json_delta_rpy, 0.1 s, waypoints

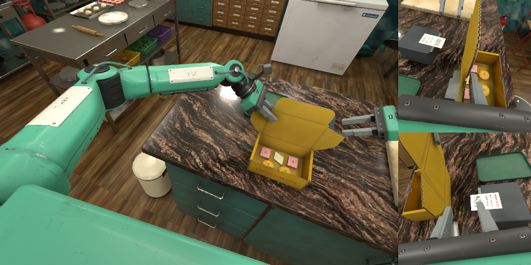R 676 -334 1077, 11 81 -57, 99 -13 0, 44. L 640 -91 1096, -11 -81 -57, -99 13 0, 17. Base. Head 17 51. Camera 130 20 1570, 60 18 -78, 29 -96 0

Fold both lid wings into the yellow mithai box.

{"right": {"position": {"x": -1.4, "y": 1.1, "z": -1.4}, "rotation": {"roll": 0.0, "pitch": 0.1, "yaw": -0.2}}, "left": {"position": {"x": 0.0, "y": 0.1, "z": 0.2}, "rotation": {"roll": 0.1, "pitch": -0.1, "yaw": 0.5}, "grip": 0.00}, "base": {"forward": -0.1, "left": 0.5, "turn_left": 0.0}, "head": {"pan": -0.7, "tilt": -0.7}}
